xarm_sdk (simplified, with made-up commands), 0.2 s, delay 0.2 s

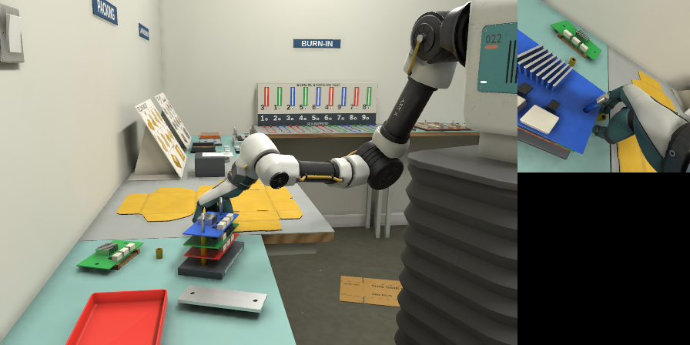R 422 -433 815, 0 0 -100, 77 -64 0, 31, tips 15 23 125, 25 69 126, 6 69 126, -10 41 61, -22 40 55. Base. Camera 757 500 1190, -42 -88 -22, -90 43 0
arm.set_servo_cartesian([421.7, -432.8, 815.2, -179.9, 0.2, 50.3])
arm.set_gripper_position(272)
arm.move_thumb(15.5, 23.2, 124.9)
arm.move_index(24.6, 68.6, 125.5)
arm.move_middle(6.3, 69.2, 125.8)
arm.move_ring(-9.9, 41.1, 61.0)
arm.move_little(-21.7, 40.1, 55.0)
base.move(0.0, 0.0, 0.0)

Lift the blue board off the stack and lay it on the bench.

arm.set_servo_cartesian([421.7, -432.7, 815.8, -179.9, 0.2, 50.3])
arm.set_gripper_position(638)
arm.move_thumb(15.5, 3.2, 124.9)
arm.move_index(24.2, 90.4, 125.4)
arm.move_middle(6.3, 90.6, 124.9)
arm.move_ring(-9.9, 39.8, 64.9)
arm.move_little(-20.7, 39.1, 59.0)
base.move(0.1, 0.1, 0.0)
